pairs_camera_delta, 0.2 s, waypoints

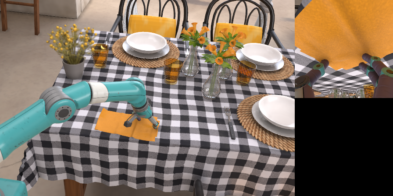R 2 93 1307, 21 52 83, -74 -47 48, 58, tips 0 -35 122, 10 40 123, -10 35 123. Camera 1628, 7 -80 -59

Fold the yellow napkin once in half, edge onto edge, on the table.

position x=+0 y=+4 z=-4 rotation rx=-0.9 ry=+4.9 rz=+3.3 grip=+6 thumb thumb_x=+0 thumb_y=-5 thumb_z=+0 index index_x=+0 index_y=+0 index_z=+1 middle middle_x=+0 middle_y=+5 middle_z=+0
